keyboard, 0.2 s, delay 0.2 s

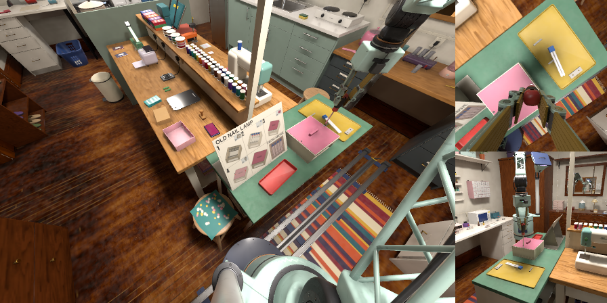R 569 490 625, 0 100 0, 99 0 -17, 31. Base. Camera 1565, 0 83 55, 100 0 0

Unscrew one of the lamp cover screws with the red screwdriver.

> d1 r1 s1 e17 x31
